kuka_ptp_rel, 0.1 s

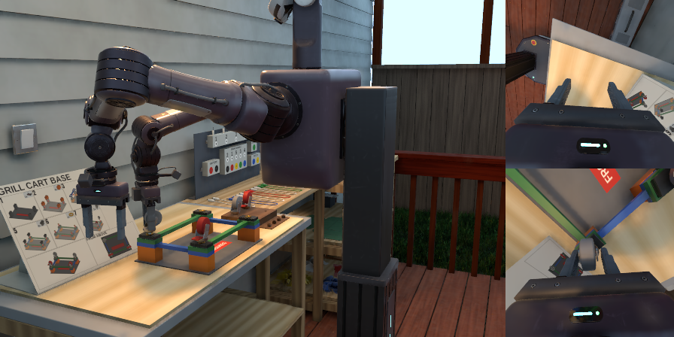R joints 93 3 -111 64 -72 11 101, 547 -3 124, 0 0 -100, -78 63 0, 42. L joints 121 59 -130 111 -73 10 61, 444 303 195, 0 0 -100, 97 22 0, 70. Torso joints 802. Base. Camera -390 1234 564, 43 -89 -18, -90 -43 0

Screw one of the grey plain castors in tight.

R: PTP_REL {A1 1.31, A2 0.90, A3 -0.42, A4 2.14, A5 0.13, A6 0.72, A7 1.15}
R: GRIP(57.9)
L: PTP_REL {A1 0.18, A2 0.04, A3 0.07, A4 0.11, A5 -0.18, A6 0.09, A7 0.05}
SET_torso({t1 -1.2})
